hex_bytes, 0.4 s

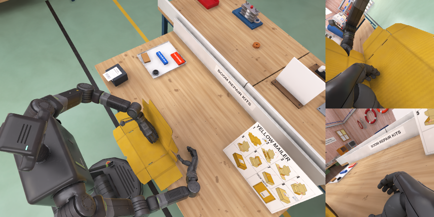R 143 1210 338, -56 37 74, 79 -1 61, 61, tips 15 9 124, 21 85 126, 4 85 125, -13 85 122, -27 88 110. L -76 1246 460, 15 99 7, -55 2 84, 96, tips 15 10 124, 21 -101 125, 4 -101 125, -12 -102 122, -28 -100 105. Base. Camera 2060, 1 89 46, 100 -1 0

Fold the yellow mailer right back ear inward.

8027AB7FE8008008005BB8008008008008008008008008008008008008008008008008008008008008002838017D4805800800800800800800800800800800800800800800800
